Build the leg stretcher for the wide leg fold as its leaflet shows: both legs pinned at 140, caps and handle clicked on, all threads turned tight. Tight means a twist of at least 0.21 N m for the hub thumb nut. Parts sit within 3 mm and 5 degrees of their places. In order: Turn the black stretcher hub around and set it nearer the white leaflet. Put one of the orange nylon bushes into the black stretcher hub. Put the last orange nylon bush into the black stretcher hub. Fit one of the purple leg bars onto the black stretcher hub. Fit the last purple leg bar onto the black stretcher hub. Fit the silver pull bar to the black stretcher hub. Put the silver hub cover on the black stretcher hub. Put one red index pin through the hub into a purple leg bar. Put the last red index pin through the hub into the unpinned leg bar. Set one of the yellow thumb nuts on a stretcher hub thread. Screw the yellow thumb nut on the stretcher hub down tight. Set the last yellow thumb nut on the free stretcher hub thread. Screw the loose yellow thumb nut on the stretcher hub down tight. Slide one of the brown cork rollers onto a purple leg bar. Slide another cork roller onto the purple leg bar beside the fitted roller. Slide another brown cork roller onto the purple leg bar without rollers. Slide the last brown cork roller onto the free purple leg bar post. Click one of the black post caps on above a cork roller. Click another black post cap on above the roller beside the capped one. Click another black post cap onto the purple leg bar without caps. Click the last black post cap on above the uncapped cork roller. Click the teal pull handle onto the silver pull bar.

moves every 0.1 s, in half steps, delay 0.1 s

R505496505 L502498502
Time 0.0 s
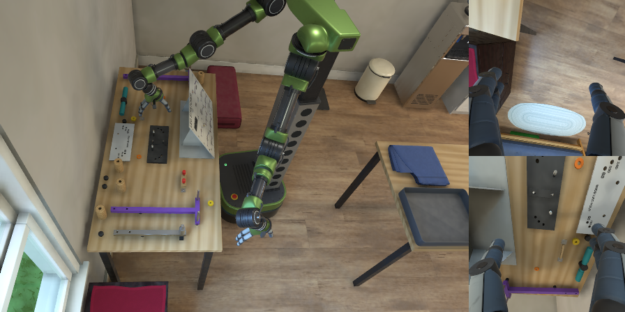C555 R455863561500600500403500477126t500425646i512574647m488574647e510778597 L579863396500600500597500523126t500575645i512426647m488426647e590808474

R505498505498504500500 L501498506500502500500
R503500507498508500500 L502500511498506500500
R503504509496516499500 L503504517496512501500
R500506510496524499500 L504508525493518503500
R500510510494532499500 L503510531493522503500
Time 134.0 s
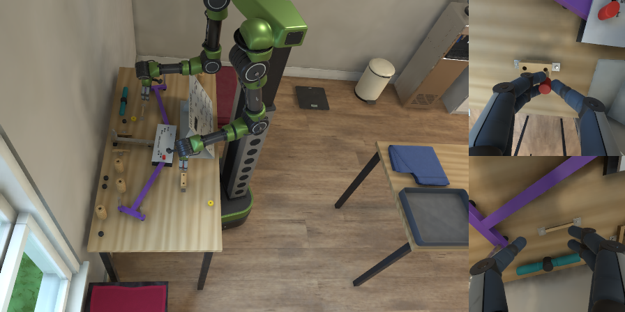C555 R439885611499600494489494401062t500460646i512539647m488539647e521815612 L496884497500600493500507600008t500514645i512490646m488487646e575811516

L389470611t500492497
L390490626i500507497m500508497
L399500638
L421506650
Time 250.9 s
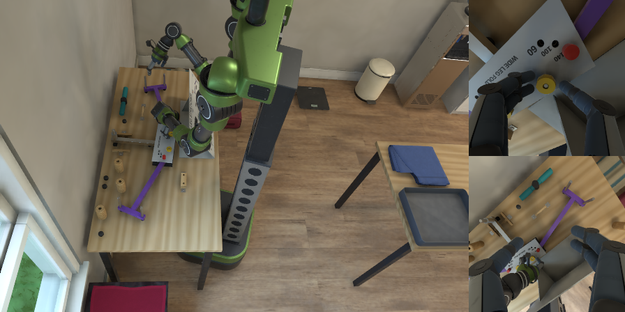C555 R453823597478596516553498585071t500455646i512544647m488543647e538814566 L477897555499600497563503578036t500527645i512474646m488474647e509810476

L502500499502372501500
L502502501502382501500
L502502501502406501500
L503502503502432501500
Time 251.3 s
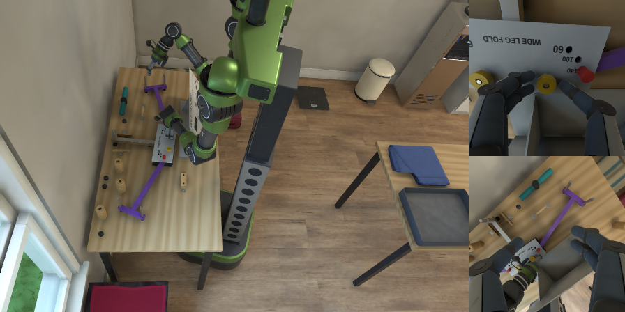C555 R453823597478596516553498585071t500455646i512544647m488543647e538814566 L476898554501600497499503600036t500527645i512474646m488474647e516813468

L501500502502460501500
hold
hold
hold
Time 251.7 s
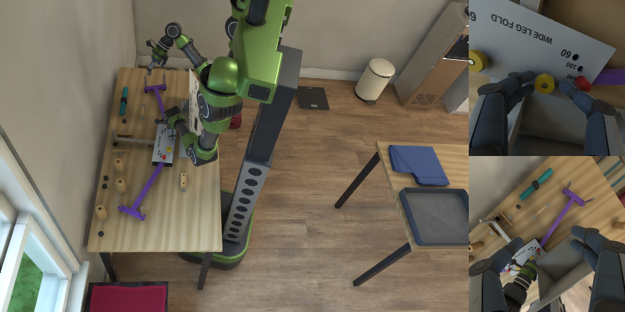C555 R453823597478596516553498585071t500455646i512544647m488543647e538814566 L476898555501600498476502597036t500527645i512474646m488474647e517813466

L501500498500498500500
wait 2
L502498499
hold
L501498498500502500500t500493501i500508501m500506500
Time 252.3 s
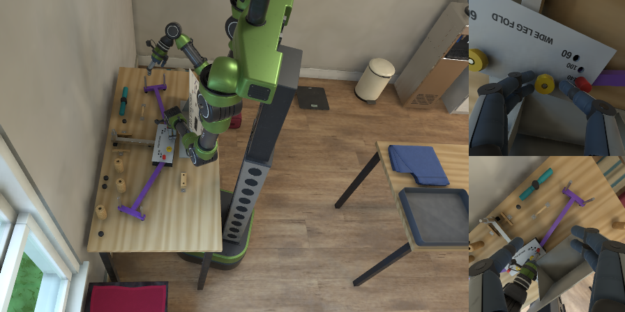C555 R453823597478596516553498585071t500455646i512544647m488543647e538814566 L476898555501600498475502597036t500527645i512474646m488474647e517813466

L501498498500504500500t500490501i500510501
L501500498500508500500t500496500i500505500m500506500
L503500497500514500500t500495500i500500499m500506500
L502500499500526500500t500495498i500506498m500504499
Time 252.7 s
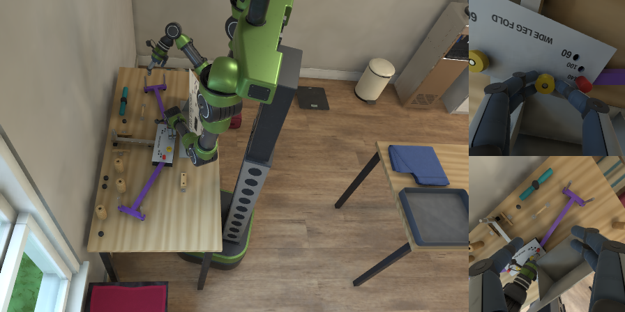C555 R453823597478596516553498585071t500455646i512544647m488543647e538814566 L477898555501600498477502597025t500521646i512479648m488479647e517813466

L502498499500540500500t500485495i500514496m500509497
L501500498500560500500t500480491i500519494m500514494
L503498497502580499500t500481492i500517494m500513495
L503498497502602499500
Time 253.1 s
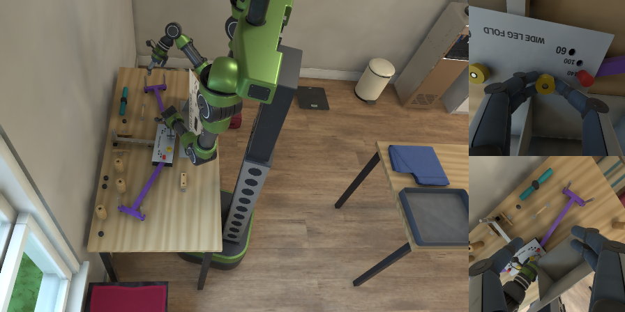C555 R453823597478596516553498585071t500455646i512544647m488543647e538814566 L477898555500600497500503600020t500518645i512481647m488481646e516813467

L503498497502618499500t500481492i500517494m500513495
L503498497502630499500t500479490i500519493m500515494
L503498497502636499500t500477489i500520492m500517493
L501498498501638498500t500476488i500521492
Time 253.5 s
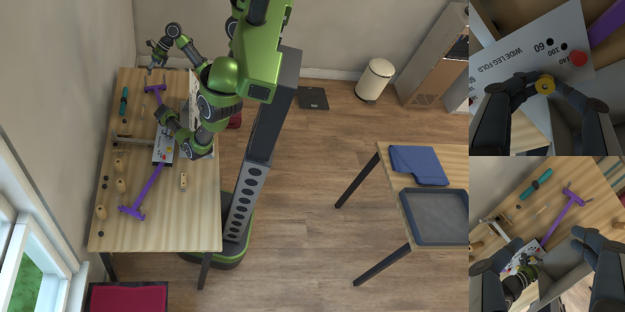C555 R453823597478596516553498585071t500455646i512544647m488543647e538814566 L477898555499600498559503581020t500518645i512481647m488482646e512812472

L501498498499638498500t500475488i500522491m500518493
L499498498499638498500
L499498496499640498500t500474487i500523491m500519492
L499496496499640498500
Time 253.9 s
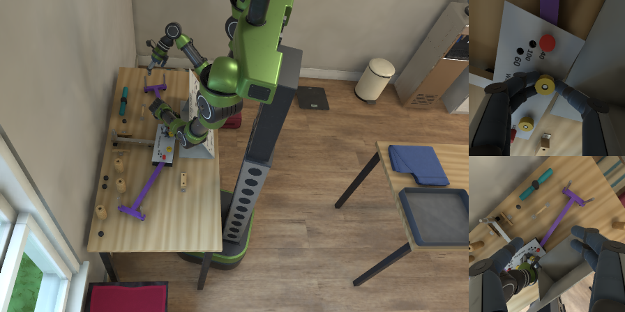C555 R453823597478596516553498585071t500455646i512544647m488543647e538814566 L477898554498600500598502519019t500518645i512481646m488482646e504807483

L499496498499638498500
L499496498498638501500
L498496499498638501500
L498496499498640501500
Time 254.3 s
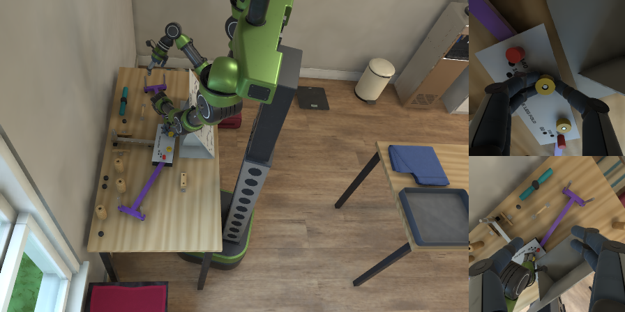C555 R453823597478596516553498585071t500455646i512544647m488543647e538814566 L477898554499600501585502447019t500518645i512481646m488482646e500800496

L498496499498640501500
L498496501501634502500
L498496501501626502500
L498496501501608502500
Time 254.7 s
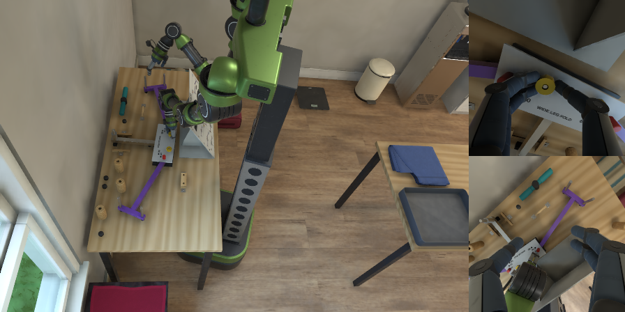C555 R453823597478596516553498585071t500455646i512544647m488543647e538814566 L477898554500600502527502404019t500518645i512481646m488482646e501797502

L499496502499584502500
L501496502499558502500
hold
hold
